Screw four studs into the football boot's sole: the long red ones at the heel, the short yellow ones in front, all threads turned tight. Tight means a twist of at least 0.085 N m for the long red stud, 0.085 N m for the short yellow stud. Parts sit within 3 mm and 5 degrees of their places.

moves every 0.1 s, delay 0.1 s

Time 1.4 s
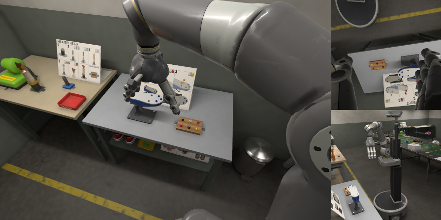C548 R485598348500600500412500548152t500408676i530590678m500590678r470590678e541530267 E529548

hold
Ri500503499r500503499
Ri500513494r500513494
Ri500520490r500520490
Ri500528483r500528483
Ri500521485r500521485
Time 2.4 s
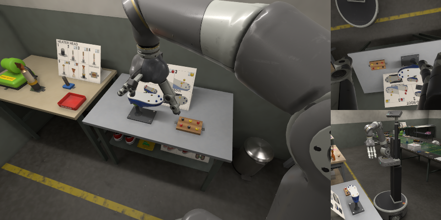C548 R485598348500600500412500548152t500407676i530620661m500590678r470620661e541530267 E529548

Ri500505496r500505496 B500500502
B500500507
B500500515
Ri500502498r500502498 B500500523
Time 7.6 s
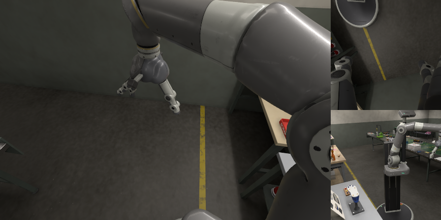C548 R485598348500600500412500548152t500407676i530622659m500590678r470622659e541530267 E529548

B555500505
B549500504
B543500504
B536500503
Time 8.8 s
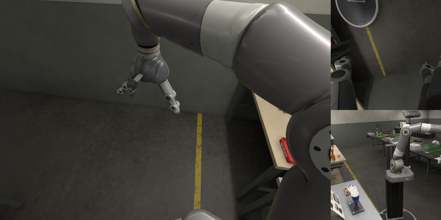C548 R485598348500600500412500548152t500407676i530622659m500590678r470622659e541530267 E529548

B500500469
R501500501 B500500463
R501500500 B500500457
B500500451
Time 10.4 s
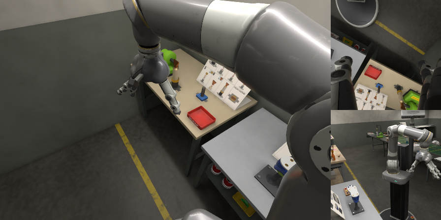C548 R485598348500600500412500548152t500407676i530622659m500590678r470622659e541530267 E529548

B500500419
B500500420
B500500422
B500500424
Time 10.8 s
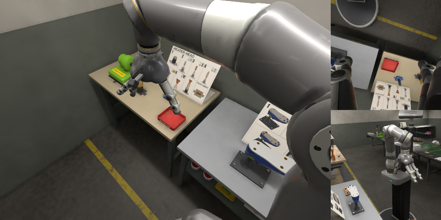C548 R485598348500600500412500548152t500407676i530622659m500590678r470622659e541530267 E529548

B500500428
B500500432
B500500436
B500500440
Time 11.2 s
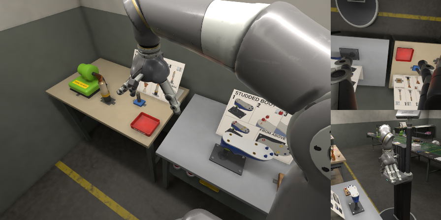C548 R485598348500600500412500548152t500407676i530622659m500590678r470622659e541530267 E529548

B500500444
B500500450
B500500456
B500500462
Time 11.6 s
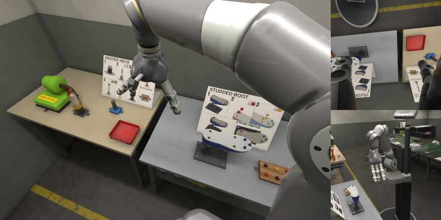C548 R485598348500600500412500548152t500407676i530622659m500590678r470622659e541530267 E529548

B500500468
R499500499 B500500474
B500500481
B500500488
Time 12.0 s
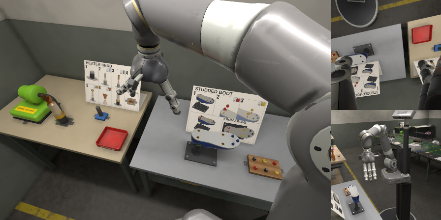C548 R485598348500600500412500548152t500407676i530622659m500590678r470622659e541530266 E529548

B500500495
hold
hold
E495500
E474499
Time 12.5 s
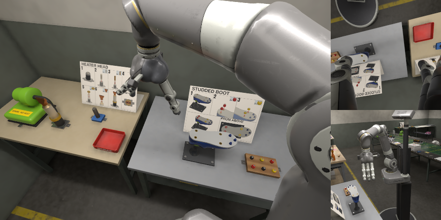C548 R484598348500600500412500547152t500407676i530622659m500590678r470622659e541530267 E528548

E443497
E411496
E389495
E382495
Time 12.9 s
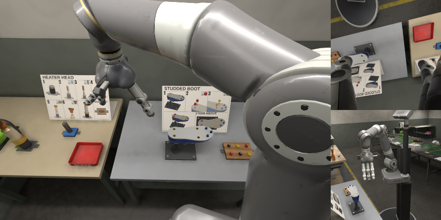C547 R446599338500600500401500517152t500407676i530622659m500590678r470622659e526530279 E510547

E393496
E421497
hold
hold
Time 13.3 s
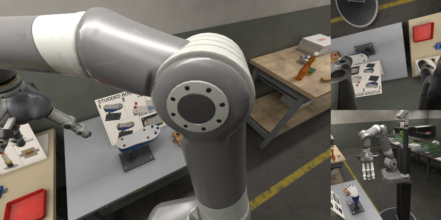C546 R408599311500600500402500478152t500407676i530622659m500590678r470622659e504530286 E487546

hold
hold
hold
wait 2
R506500504500498500500t500507500i500502498m500494500r500502498
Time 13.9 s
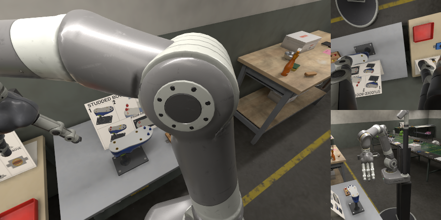C546 R406599309500600500403500476152t500407676i530622659m500590678r470622659e503530287 E486546

R512500509500496500500t500512500m500488500
R518500513500495500500t500511500m500489500
R522500516500494500500t500509499i500503497m500490499r500503497
R529500521500494500500t500507499m500490499
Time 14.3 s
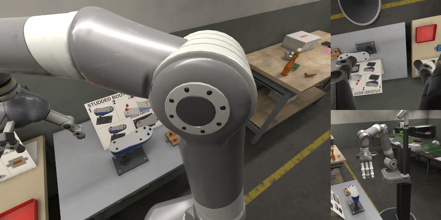C546 R414599314500600500405500468133t500420676i530621660m500577678r470621660e508529283 E486546

R536500527500494500500t500507500m500489500
R543501532500493500500t500507500m500488500
R548503535500493499500t500507500m500487500
R549505536500494499500t500507500m500488500
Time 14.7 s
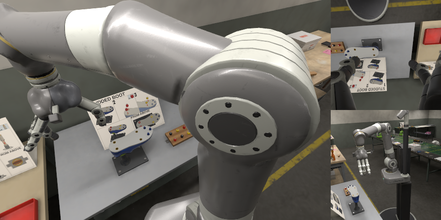C546 R432600328499600500409499458110t500428676i530621661m500562678r470621661e516526275 E486546

R548506536500494499500t500508499m500488500
R549507536500494499500t500508499m500488500
R549508535501494499500t500509500m500488500
R548510535501494499500t500509500m500488500
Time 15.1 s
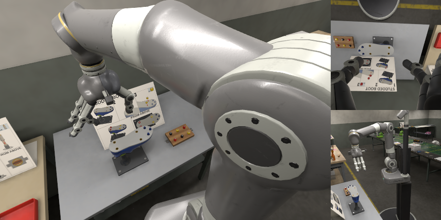C546 R454603344499600500414499449087t500437676i530621661m500547678r470621661e521525271 E486546

R547512535500494499500t500510500m500488500
R547515536500494499500t500510500m500488500
R547516535501494499500t500510500m500488500
R547519534501493499500t500512500m500488500
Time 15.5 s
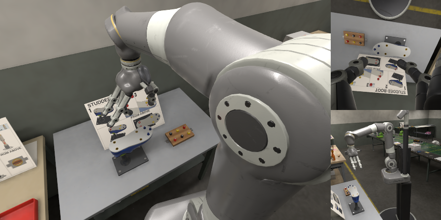C546 R475609359500600500419499441062t500448676i530621661m500533678r470621661e522526273 E486546

R546522533500493500500t500512500m500495500
R544526533500494500500t500512500m500495500
R542530531501494499500t500512500m500497500
R539535528501494499500t500512500
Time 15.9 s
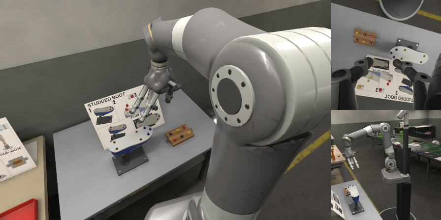C546 R495621374500600499426499433041t500461676i530621661m500526678r470621661e523527283 E486546

R536540526501494500500t500512500
R530546523501494500500t500506498i500503497m500489497r500503497
R524549518501493500500t500503500i500504496m500499500r500504496
R515543511502493499500t500505499i500504497m500494498r500504497
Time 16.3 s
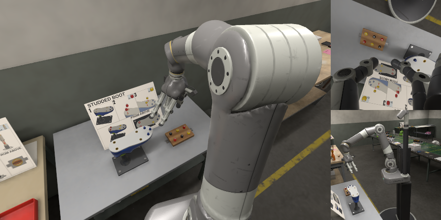C546 R509641384499600499433499426025t500471675i530620661m500519677r470620661e525530297 E486546

R507535505502494499500t500514496i500501499m500485494r500501499
R502526502501495500500t500501500i500504496m500501500r500504496
R500519501501496500500t500499501m500509503
R500510501
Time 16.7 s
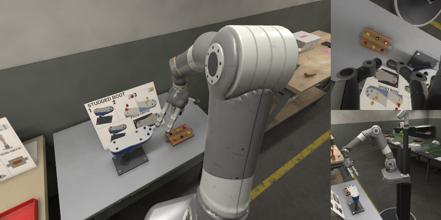C546 R512654386500600500439500420018t500476675i530623658m500518676r470623658e526533303 E486546

R499502500501499500500
hold
hold
hold
R500503499e502503501
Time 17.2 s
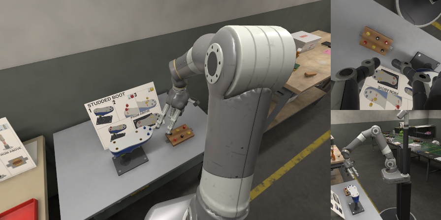C546 R511654386500600500440500420026t500474675i530624657m500524678r470624657e526533303 E486546

R500509499e502509501
R500515500e501516500
R500520500e500520501
R500524500e500521503
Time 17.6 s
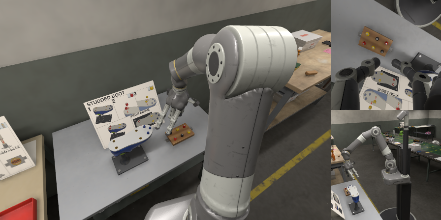C546 R511655386500600500440500420026t500474675i530624657m500524678r470624657e527534303 E486546

R500523500e500521503
R500522500e500521502
R500521500e500520501
R500518500e500519500
